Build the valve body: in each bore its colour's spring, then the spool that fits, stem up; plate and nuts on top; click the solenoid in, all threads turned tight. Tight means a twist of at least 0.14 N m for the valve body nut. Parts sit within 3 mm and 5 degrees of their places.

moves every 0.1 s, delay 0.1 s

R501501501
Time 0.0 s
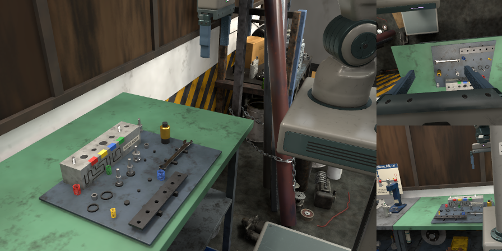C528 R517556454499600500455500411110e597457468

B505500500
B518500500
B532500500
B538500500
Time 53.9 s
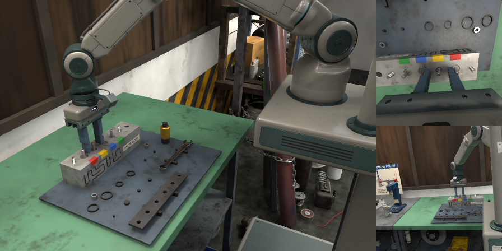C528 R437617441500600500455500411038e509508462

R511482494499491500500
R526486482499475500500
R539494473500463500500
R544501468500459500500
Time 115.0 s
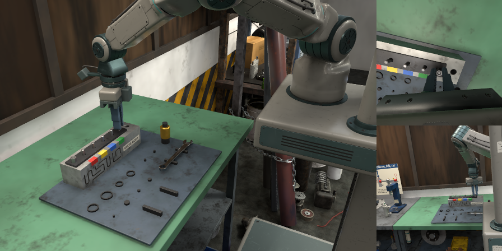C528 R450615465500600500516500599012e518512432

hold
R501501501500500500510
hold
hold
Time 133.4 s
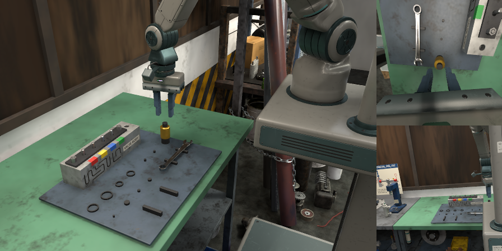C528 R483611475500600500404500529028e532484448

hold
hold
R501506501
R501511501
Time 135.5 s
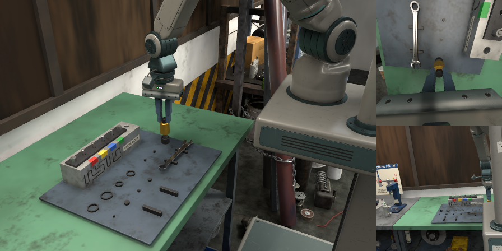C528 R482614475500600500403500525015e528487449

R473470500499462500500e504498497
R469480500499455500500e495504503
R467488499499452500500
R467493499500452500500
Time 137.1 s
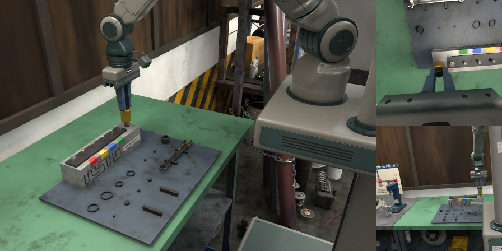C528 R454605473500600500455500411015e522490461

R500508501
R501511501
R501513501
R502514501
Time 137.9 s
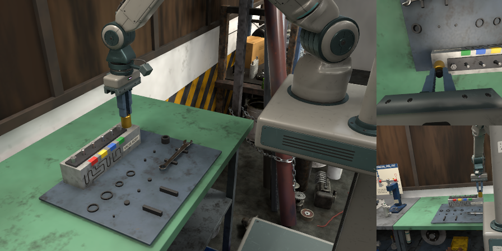C528 R454609473499600500455500411015e519493461

hold
hold
R501512501
R501505501
R501501501
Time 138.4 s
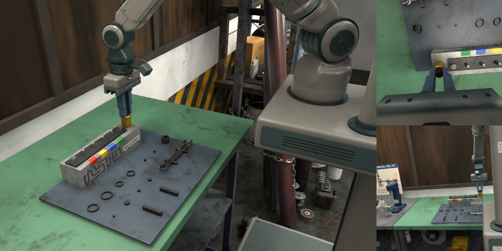C528 R454609473499600500455500410015e520493461

R501499501
hold
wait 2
R501499501500500499515
hold
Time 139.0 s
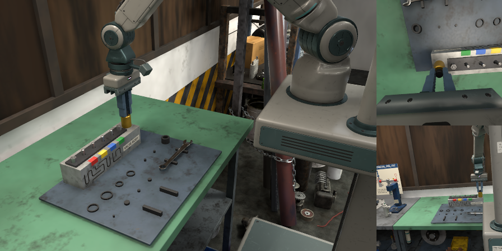C528 R454609473500600500455500411015e520492461

hold
hold
R501497501
R501489501
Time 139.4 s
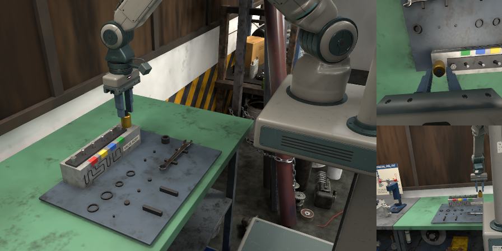C528 R454609473500600500455500411030e520492461

R504478498
R510468491e517486483
R516463484e522482480
R518464481
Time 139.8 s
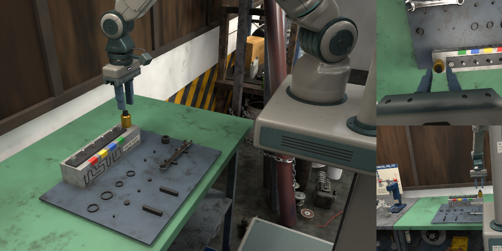C528 R456600472500600500455500410030e525487459

R517473484
R513484488
R507494493
R503499498
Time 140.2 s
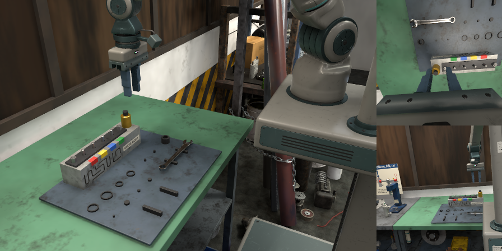C528 R462588464500600500455500410030e535479456

hold
R501501502
hold
hold
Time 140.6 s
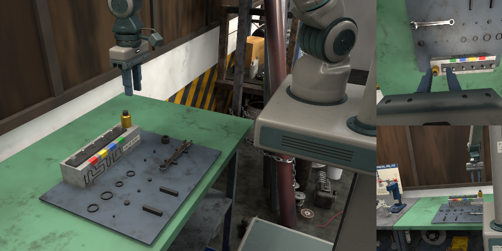C528 R463587464500600500455500411030e536478456

hold
hold
hold
hold
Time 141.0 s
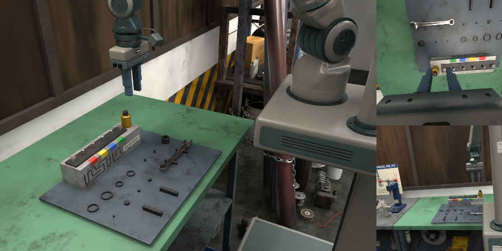C528 R463588464500600500455500411030e536478456

hold
hold
hold
hold
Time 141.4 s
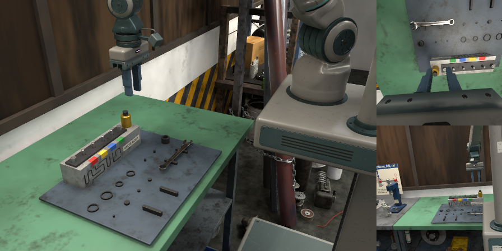C528 R463588464500600500455500411030e536478456

done
